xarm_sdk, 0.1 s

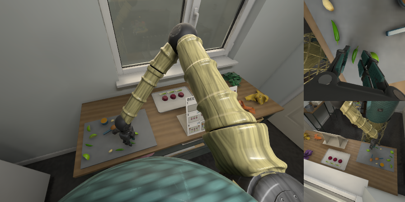R 481 41 49, -1 -1 -100, 84 -54 0, 34. Base. Head -15 48. Camera 127 -22 816, 65 -17 -74, -26 -97 0
arm.set_servo_cartesian([481.1, 40.9, 49.3, -179.8, 0.7, 57.2])
arm.set_gripper_position(261)
base.move(0.0, 0.0, 0.0)
head.move(-15.0, 48.0)

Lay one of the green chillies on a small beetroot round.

arm.set_servo_cartesian([480.8, 41.0, 46.9, -179.7, 0.6, 57.2])
base.move(0.2, 0.0, 0.0)
